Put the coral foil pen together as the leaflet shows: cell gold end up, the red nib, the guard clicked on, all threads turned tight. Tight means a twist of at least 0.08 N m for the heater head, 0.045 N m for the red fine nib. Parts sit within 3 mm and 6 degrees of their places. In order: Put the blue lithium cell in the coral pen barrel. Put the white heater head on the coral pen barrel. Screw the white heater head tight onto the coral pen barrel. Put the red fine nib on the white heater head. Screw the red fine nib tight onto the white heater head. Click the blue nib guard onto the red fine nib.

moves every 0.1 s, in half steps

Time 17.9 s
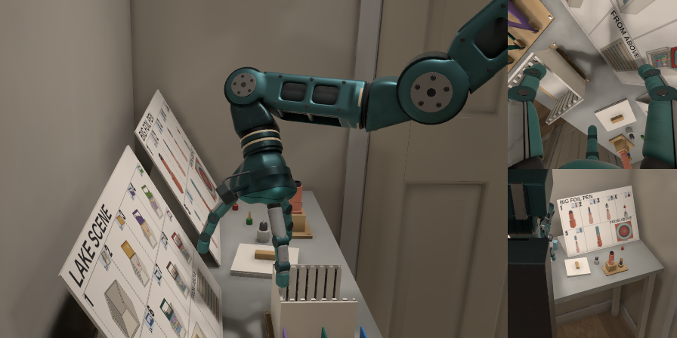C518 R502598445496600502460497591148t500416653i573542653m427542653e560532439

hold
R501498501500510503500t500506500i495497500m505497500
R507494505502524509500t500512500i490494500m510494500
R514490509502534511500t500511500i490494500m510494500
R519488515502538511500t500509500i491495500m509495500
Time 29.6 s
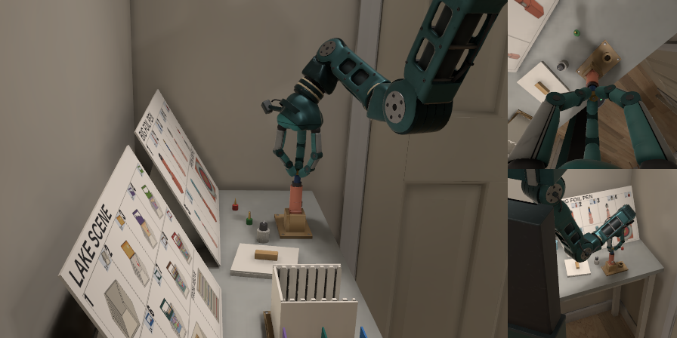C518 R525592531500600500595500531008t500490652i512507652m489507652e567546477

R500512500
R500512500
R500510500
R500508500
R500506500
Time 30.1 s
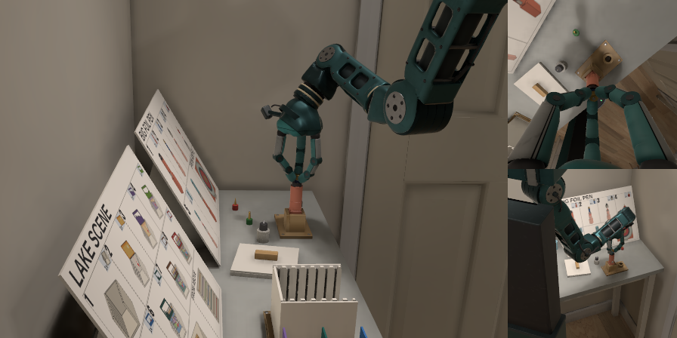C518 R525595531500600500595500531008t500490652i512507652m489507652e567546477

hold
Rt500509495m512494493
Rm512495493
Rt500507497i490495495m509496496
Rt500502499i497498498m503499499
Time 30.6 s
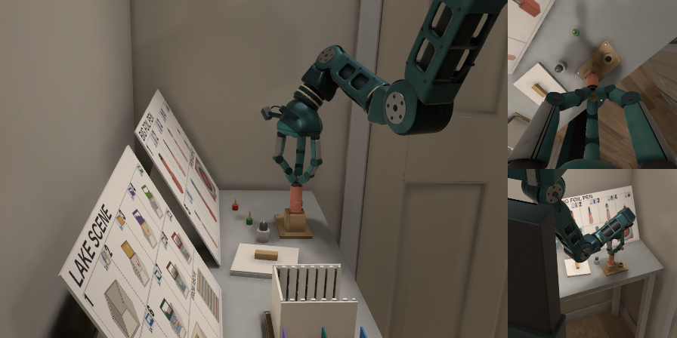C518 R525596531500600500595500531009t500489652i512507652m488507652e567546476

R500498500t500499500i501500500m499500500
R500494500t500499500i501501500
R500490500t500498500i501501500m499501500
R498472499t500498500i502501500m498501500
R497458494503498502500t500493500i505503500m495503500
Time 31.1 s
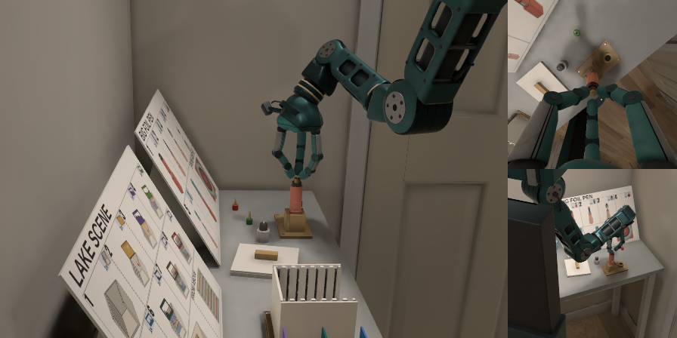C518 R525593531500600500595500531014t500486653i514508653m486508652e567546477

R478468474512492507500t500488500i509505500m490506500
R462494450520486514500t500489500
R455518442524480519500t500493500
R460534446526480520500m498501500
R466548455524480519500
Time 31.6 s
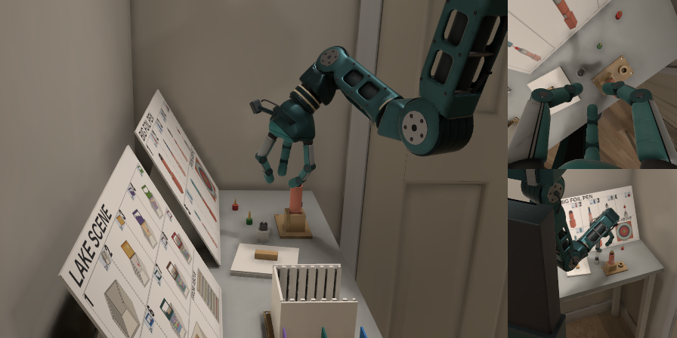C518 R515593520485597518589506545036t500474653i523513653m477513652e571550463

R474556464524482519500
R484556477519484516500
R492548486513488510500
R496528495508494507500
hold
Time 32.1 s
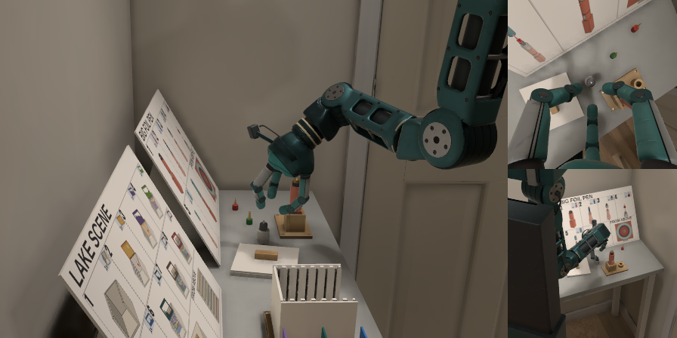C518 R512604515473592528583508555037t500474653i523513653m477513652e576552453

R500502500
hold
R500502500498500499500
R493512505491500492500
R487526511484500484500
R485532514478500478500
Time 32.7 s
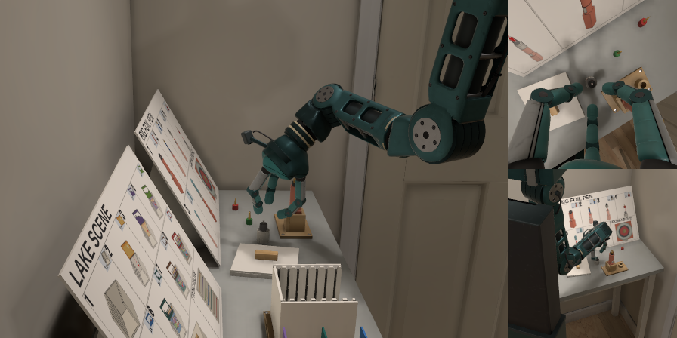C518 R510608516480596520584506554037t500474653i523513653m477513652e573551457

R485532514475500476500
R486532513473500475500
R488534512475500476500
R493538508482500483500
R495542504490500489500
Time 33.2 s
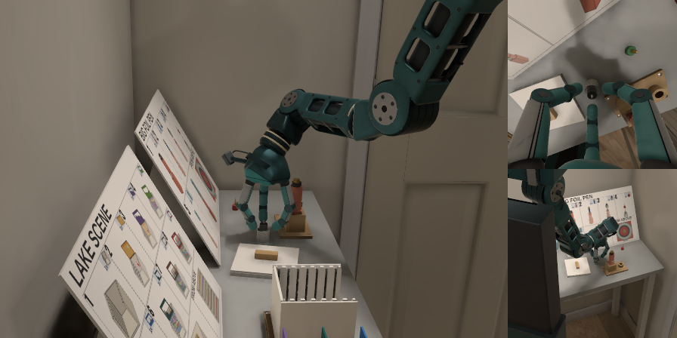C518 R508618519499600501585500553037t500474653i523513653m477513652e561545474

R498538499
R500528500
hold
R502504501
hold
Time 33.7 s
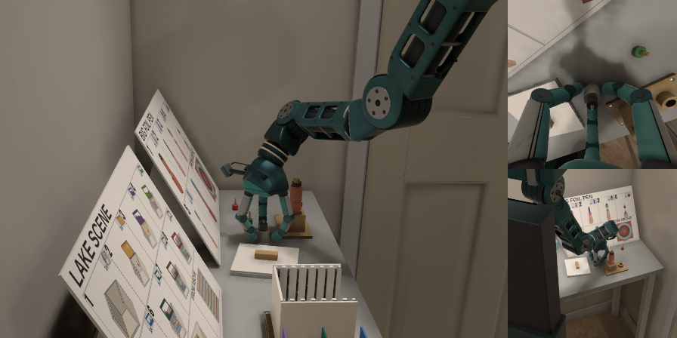C518 R508623519500600500585500553037t500474653i523513653m477513652e558544477

hold
Rt500504500i497498500m502499500
Rt500506500i495497500m504498500
Rt500506500m504498500
Rt500506500i495497500m504498500
Rt500506500i495497500m504498500
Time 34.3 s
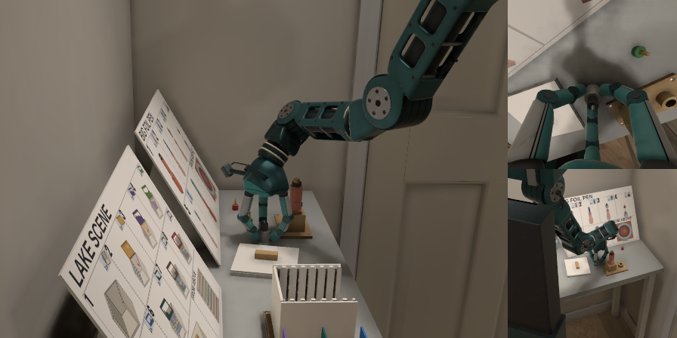C518 R508623519500600500585500553026t500480653i519511653m481511652e558544477

Rt500506500i498499500m504498500
Rt500500499i500500499m502499500
Rt500505497i493496496m505497497
Rt500509495i487493494m510494495
Rt500510496i488493495
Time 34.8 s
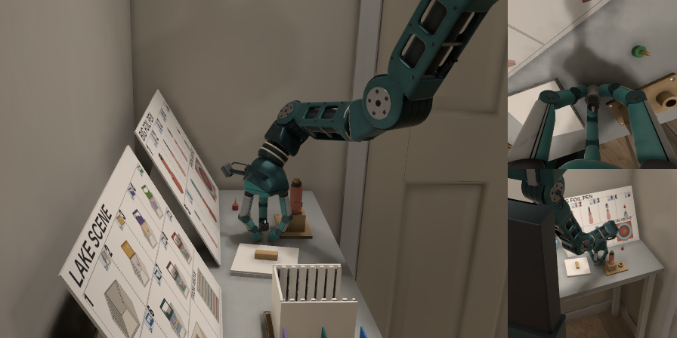C518 R508623519500600500585500553022t500482653i517510652m483510652e558544477

R498496499
R498482499
R500462500
R500444500
R500438500
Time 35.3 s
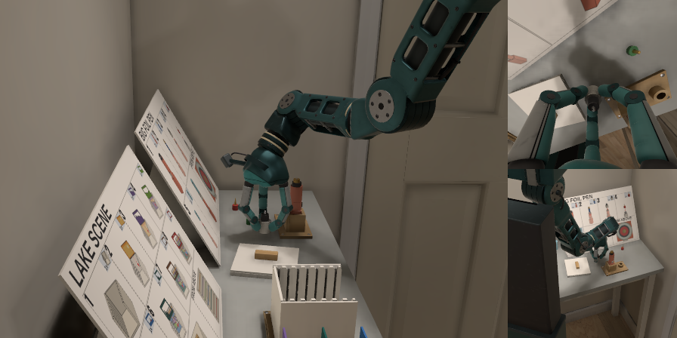C518 R508616519500600500585500553020t500483653i517510653m483510652e560545475

R500456500t500510496i488493494m511494495
Rt500511495i487492493m512493494
Rt500509496i488493494m511494495
Ri489494495m509495496
Rt500508496
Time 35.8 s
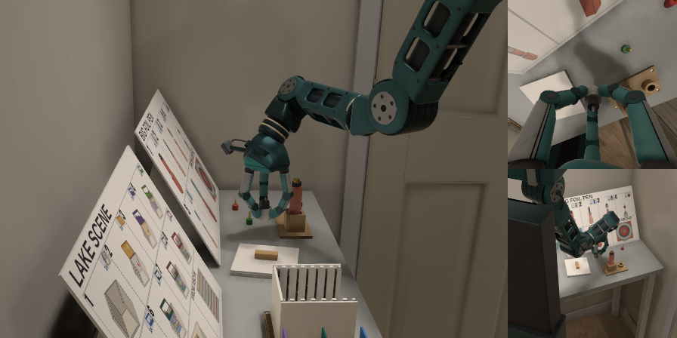C518 R508610519500600500585500553020t500483653i517510653m483510652e560545474

hold
R500496500
R500484500e499484502
R500474500e499472502
R500474500e499470502
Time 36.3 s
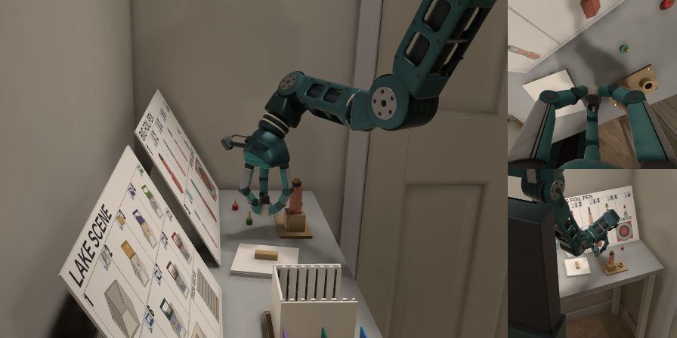C518 R508607519500600500585500553020t500483652i517510653m483510652e560542474

R501486498
hold
R500500500
hold
hold
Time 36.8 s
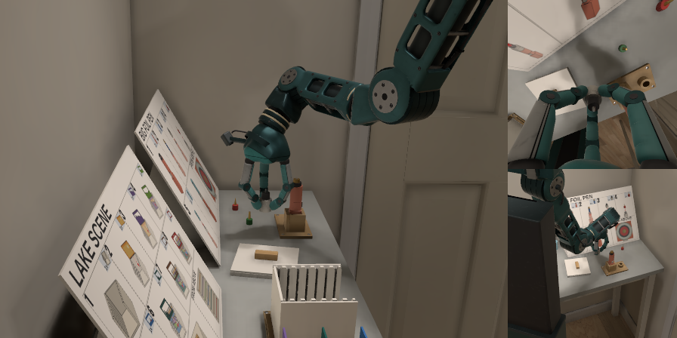C518 R508606519500600500585500553020t500483652i517510653m483510652e560541474

R505474503500496500500
R513450510500492500500
R529434522500488500500
R548434533498486499500t500509496i488493494m511494494
R559444541498484499500t500510495i487492493m512493493
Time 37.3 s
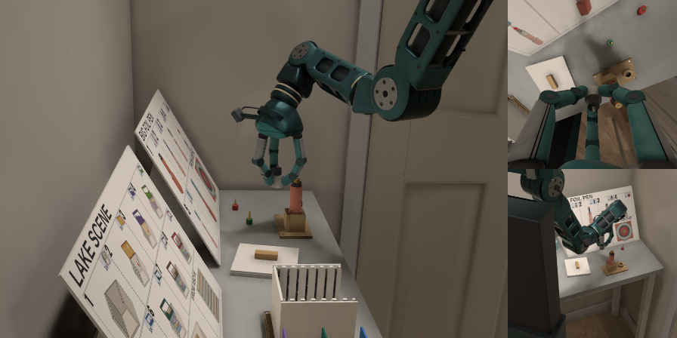C518 R515592524500600500579500561020t500483652i517510653m483510652e562540477

R560458544500486500500t500511495i485491492m513493493
R551474539500490500500
R538482529498492499500t500510496i488492494m511494495
R521492515499496497500t500508497i490494495m509495496
hold
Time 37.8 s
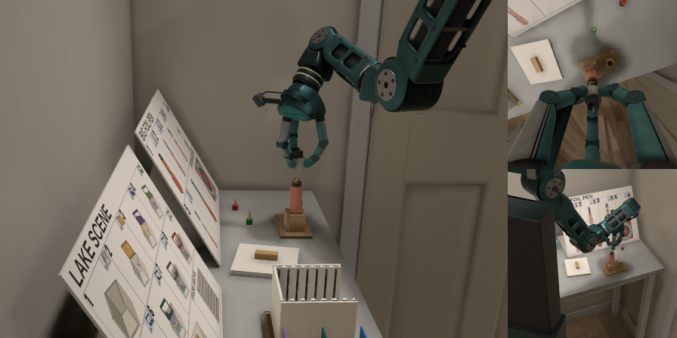C518 R525587531500600500575500567020t500483653i517510653m483510652e564538483

R500500500i490493495m509495496
hold
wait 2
R500502500
R500506500
R499510497
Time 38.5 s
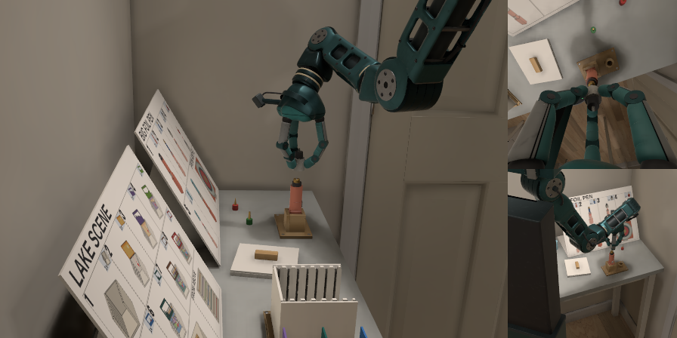C518 R525587531500600500575500566020t500483653i517510653m483510652e564538483

R499512497
R498512499
R498512499
R498510499
R498510499
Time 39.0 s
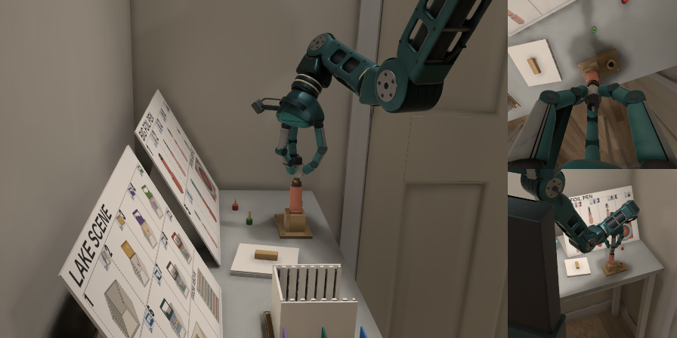C518 R525590531500600500575500566020t500483653i517510653m483510652e564538483

R500510500
R500510500
R500510500
R500510500
R500510500
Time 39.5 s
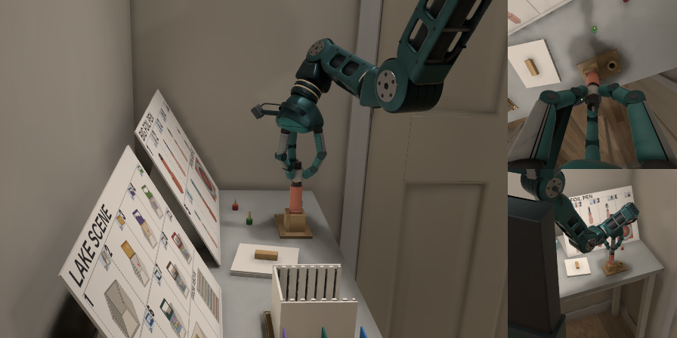C518 R525593531500600500575500566020t500483653i517510653m483510652e564538483

R500510500
R500510500
R501510498
R500500500t500509496i489493495m510495495
R500498500i489492495m511494495
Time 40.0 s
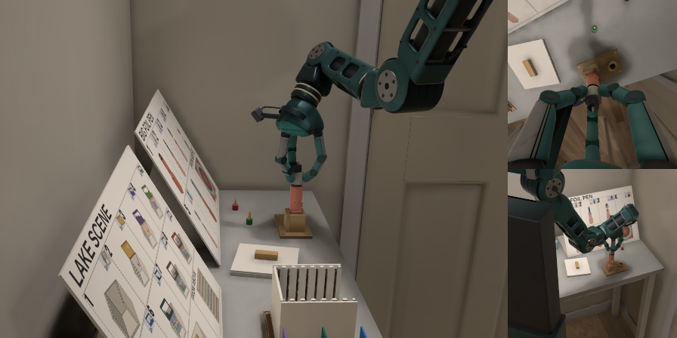C518 R525594531500600500575500566020t500483653i516509652m483510652e564538482

Ri489492494
Ri489492494
Ri489492494
hold
Rt500508496i490493495m509495495
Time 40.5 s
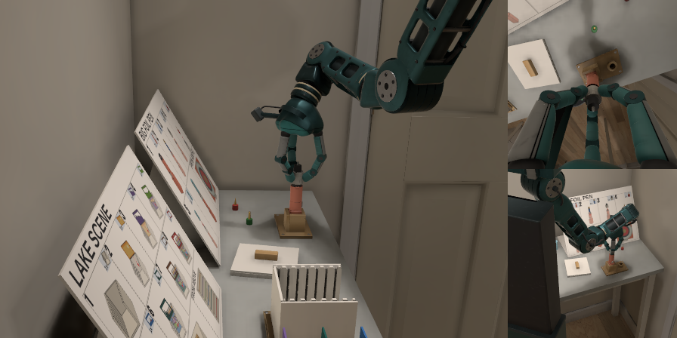C518 R525594531500600500575500566020t500483653i516509653m483510652e564538482

R500500500500502500500i490493495
R500500500500506500500i490493495
R500500500500510500500t500508497i490493495
R500500500500522500500i490493495m509495496
R500500500500552500500i490493495
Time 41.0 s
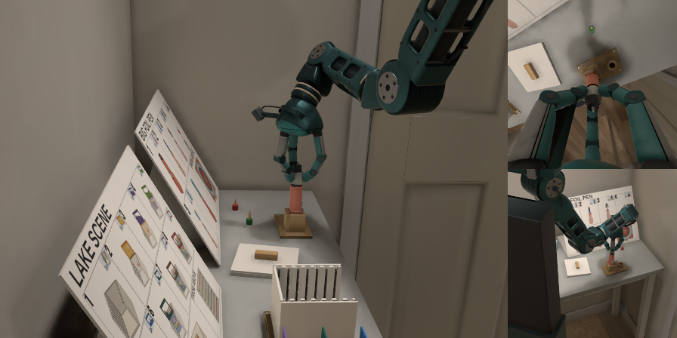C518 R524594531500600500578500562020t500483653i516509653m483510652e565539481

R500502500500584500500i490493495
R501502498502600501500t500509496i490493494m510494495
R501500498502602501500t500510496i488492494m512494495
R501500498500602500500t500511495i487491493m513493494
R500500500500602500500t500512495i486491493
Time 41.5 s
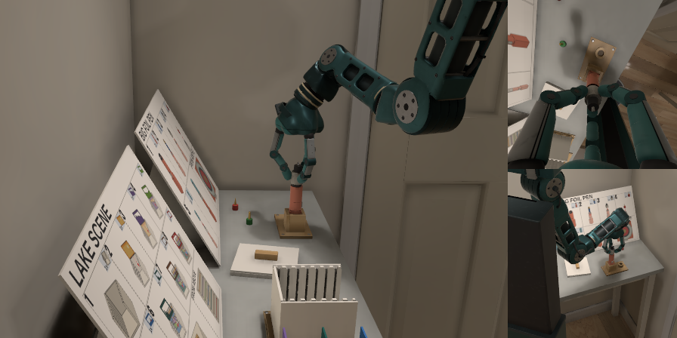C518 R525595531500600499598500480020t500483653i516509652m483510652e570544469

R501500498501602498500i486491493m513493493
R499500497503594499500i486490493
R498500499502558501500i486490493
Ri486490493
Rt500510496i488492494m511494495
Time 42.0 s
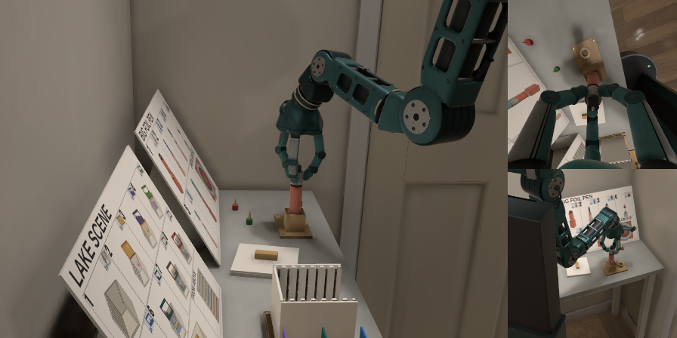C518 R525594531499600500568500427020t500483653i516509653m483510652e570546462

Rt500508497i491493495m509495496
Rt500506498i493495497m507496497
Rt500502499i498498499m502499499
R503500499500496500500t500500499i501500500m499500500
R503502502500492500500t500499500
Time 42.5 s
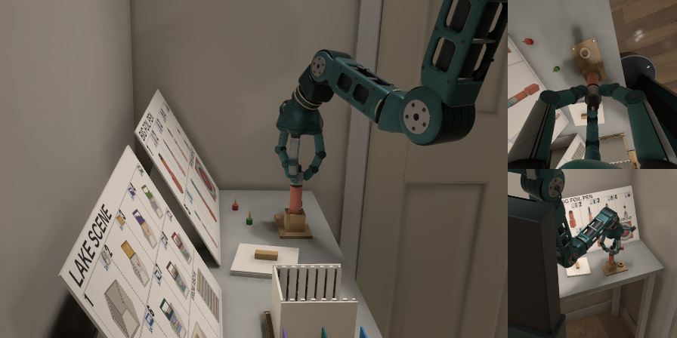C518 R525594531499600500570500428023t500482653i518510653m482510652e570546462

R503502502500478500500t500498500i501501500m499501500
R502502501499442497500t500498500i502501500m498501500
R502502501498406499500t500496500i504502500m496502500
R499498502500388500500i502501500
R499498502501384503500m499500500
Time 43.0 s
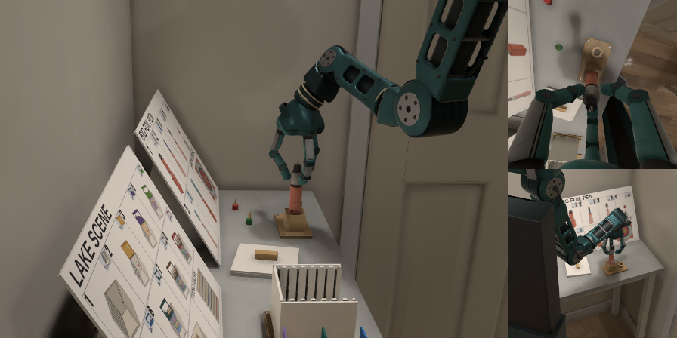C518 R525595531501600500599499489031t500477653i521512653m479512652e570544468

R499498502499384502500m502499500
R501500503499384502500t500499500m502499500
R501500503500384500500m501500500
R500500500500394500500t500499499
R498498499498436499500t500500499
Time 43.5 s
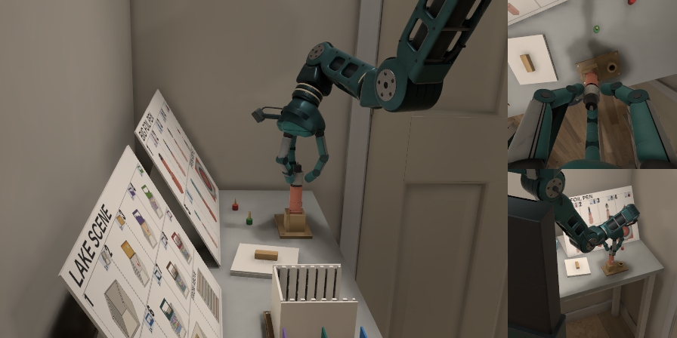C518 R525595531499600500564500576030t500476653i521512653m480512652e564538483

R498498499498476499500
hold
hold
R502500501500504500500t500503500i496498499m503498500
R501500503500506500500t500505500i495497499m504498500
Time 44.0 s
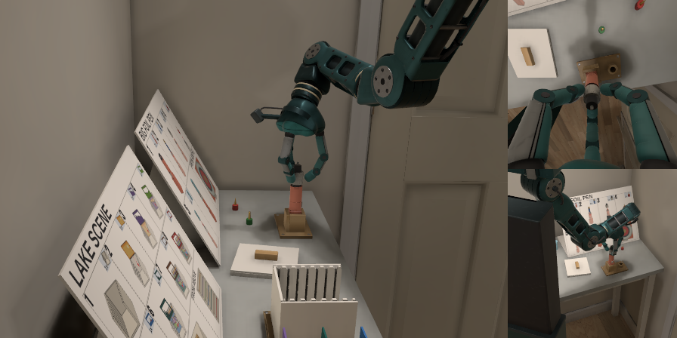C518 R525595531500600500562500579029t500477652i520512653m480511652e563537485

R500502500500508500500i495497499m504497500
R500500500500518500500t500502500i496497500m504497500
R500500500500554500500t500502499i497499499m503498499
R500502500500592500500t500506497i493496496m508496496
R501502498500612500500t500510495i488493493m512493493
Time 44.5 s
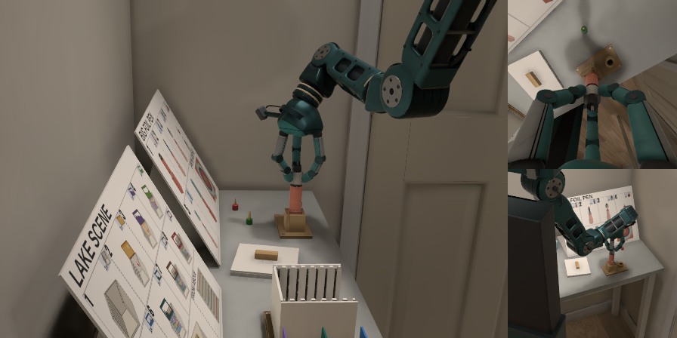C518 R525595531500600500591500541021t500481652i516509652m484509652e566540480

R501500498500616500500t500511495i487492492m513492492
R501500498500616500500i487492493
R500500500502616501500
R500500500503614499500i488493494
R498498499502606501500m512493494
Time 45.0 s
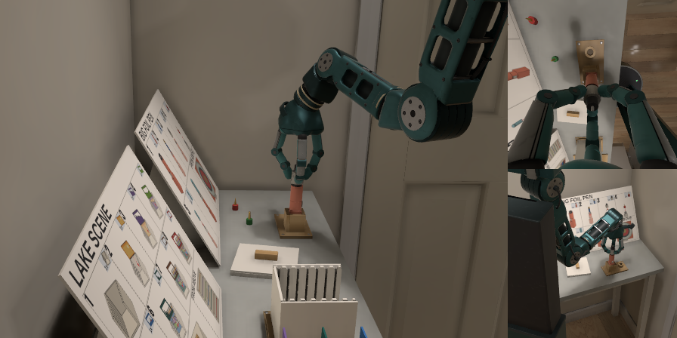C518 R525595531500600499587499451020t500481652i516509652m485509652e570545465

R498498499502568501500
R497498501502528501500
Rt500508497i490493495m510494495
R500500500t500507498i492495496m508495496
Ri492495496
Rt500507497i492495496
R501500498i492494496
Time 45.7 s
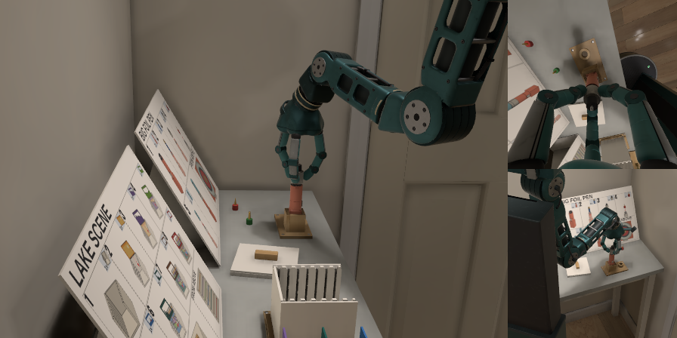C518 R525595532499600500568501427021t500481652i516509652m484509652e571546462

R501500498498500499500
R501500498
hold
hold
R500500500500498500500t500504498i496497498m504497498
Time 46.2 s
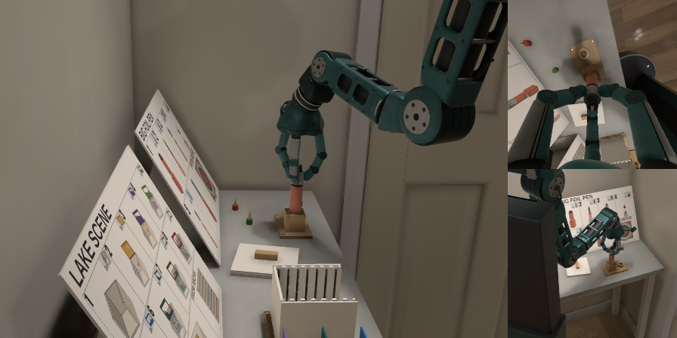C518 R525595531500600500568500427021t500481652i516509652m484509652e571546462

R500500500500496500500t500500501i499500500m501500500
R500500500500492500500t500499500i501500500m499500500
R501500498500480500500t500498500i501501500m499501500
R503500499500444500500t500498499i502501499m498501499
R502500501500408500500t500498500i502501500
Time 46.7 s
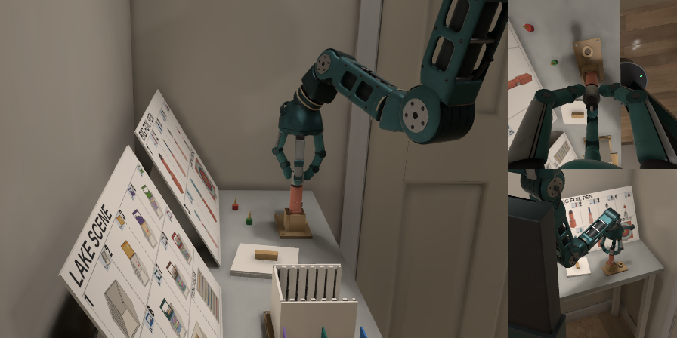C518 R525595531500600500586500449026t500478652i518510652m482510652e571546463

R499500502500390500500
R498500503500386500500
R499500502499384502500
R499500502499384502500m499501501
R499498502500384500500
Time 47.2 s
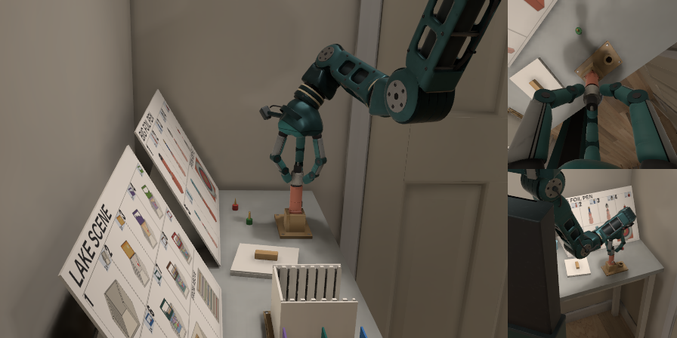C518 R525595531500600500588500547028t500477653i519511652m481511652e567541477

R500498500500392500500i501501500
R500498500498430499500t500499500
Rm499500500
R500500500498496499500
hold
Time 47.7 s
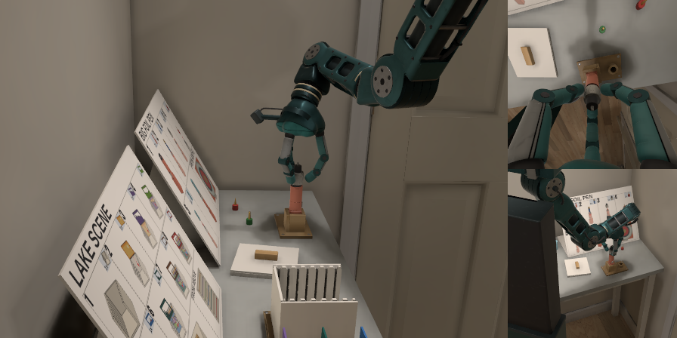C518 R525595531500600500561500579030t500476653i520512652m480512652e563537485

hold
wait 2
R499500502
R498500503
hold
hold
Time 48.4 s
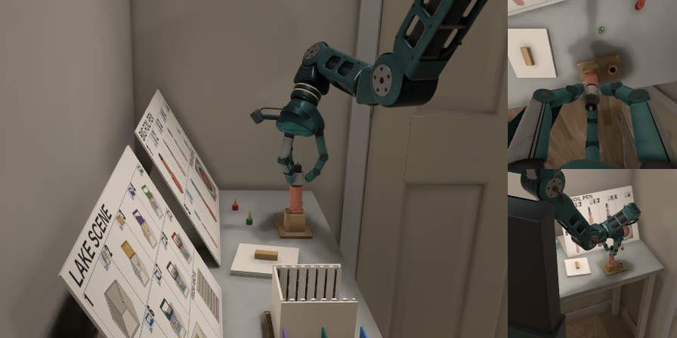C518 R525595532500600500562500579031t500476653i520512652m480512652e563536485

hold
R500500500500502500500t500505500i496498500m504497500
R501500498500504500500
R501500498500508500500t500505500i496498500m504497500
R500500500500520500500t500500499i496498500m501500500
R502500501500556500500t500500499i496497500
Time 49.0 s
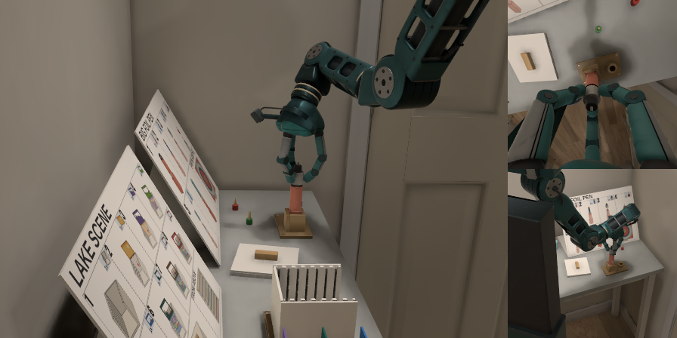C518 R525595532500600500570500571024t500479653i516509653m482510653e563537484

R502502501501592498500t500506498i496498498m506496497
R501500498500610500500t500511496i492495495m511493494
R501500498502614501500t500514495i488493493m515491492
R501500498502616501500t500512495
R500500500500616500500m514491493
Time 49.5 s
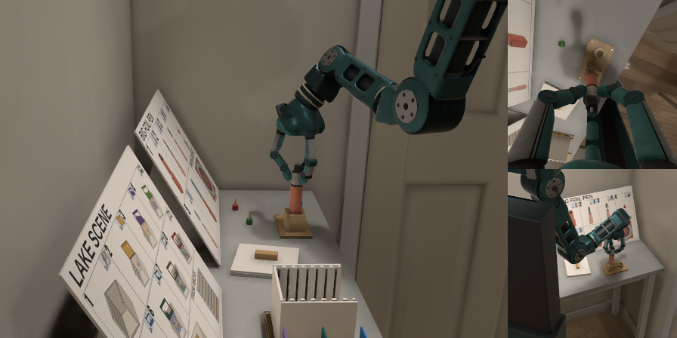C518 R525595532500600499598500479020t500481652i515509652m484509652e569544470

R498500499500614500500
R498498499503606499500
R498498499503570499500
R497498501502528501500
R500500500
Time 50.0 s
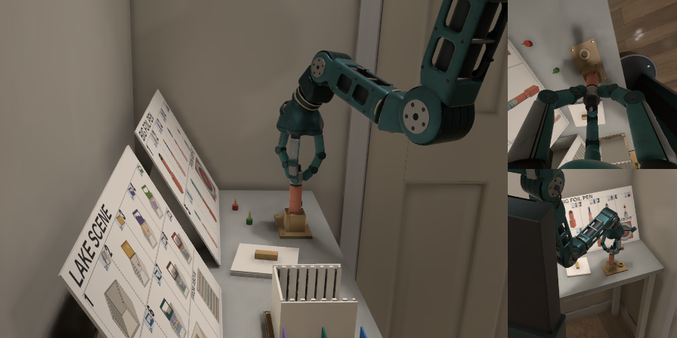C518 R525595532499600500568500427020t500481652i515509652m484509652e570546462

hold
hold
hold
R501500498
R502500497
hold
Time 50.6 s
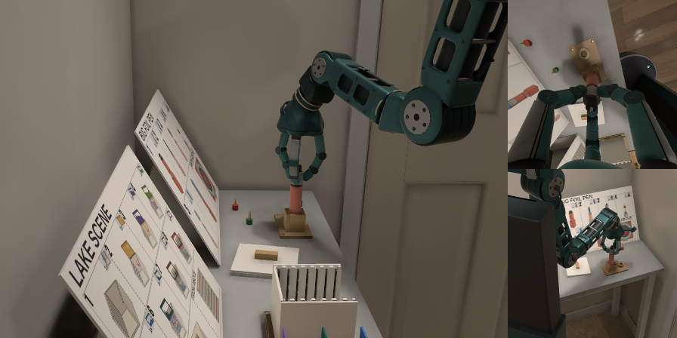C518 R525595531500600500568500427020t500481652i515509652m484509652e571546462

Rm513491493
Rm513491493
Rm513491493
Rt500506498i494496497m507495497
R500500500500498500500t500499500i499500500m501500500
R500500500500494500500i501500500m499500500
R500498500500490500500t500499500i501501500m499501500
R500500500500464500500t500499499i502501499m498501499
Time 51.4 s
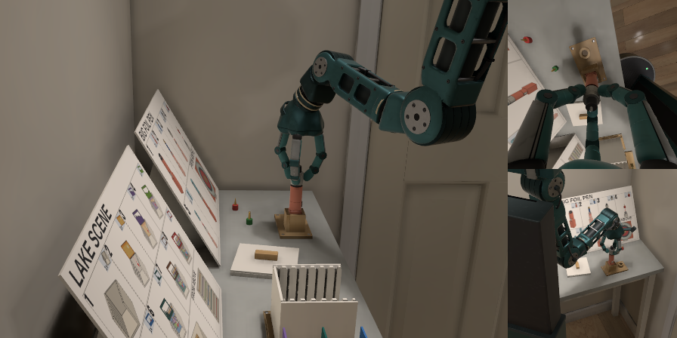C518 R525595531500600500573500431024t500479653i517510652m482511653e571546462

R500500500498424499500t500498499i502501499m498501499
R500500500500396500500t500497500i502501500
R499500502500386500500t500498500
R501500503500384500500i502501500
R501498503500384500500i502501500
